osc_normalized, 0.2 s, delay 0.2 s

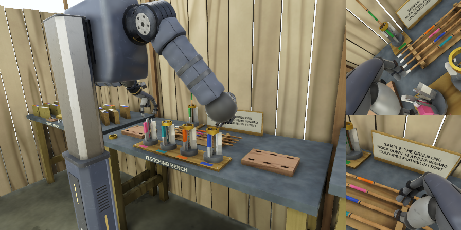R 538 -152 879, 2 47 -88, 100 7 6, 15, tips 15 32 125, 23 62 125, 6 62 125, -10 40 66, -21 39 60. L 339 168 949, 1 0 -100, -100 2 -1, 68, tips 15 -5 124, 24 -88 126, 7 -88 125, -10 -40 65, -22 -39 59. Base. Camera -421 -744 1221, 70 67 -24, 68 -73 -6

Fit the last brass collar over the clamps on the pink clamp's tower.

[0.082, 0.293, -0.084, 0.125, -0.007, 0.005, 0.69, 0.000, 0.000, 0.000, 0.000, 0.000, 0.000, 0.000, 0.000, 0.000, 0.000, 0.000, 0.000, 0.000, 0.000, 0.000, -0.013, 0.322, -0.141, -0.003, 0.001, -0.050, -0.42, 0.000, 0.000, 0.000, 0.000, 0.000, 0.000, 0.000, 0.000, 0.000, 0.000, 0.000, 0.000, 0.000, 0.000, 0.000, 0.000, 0.000, 0.000]
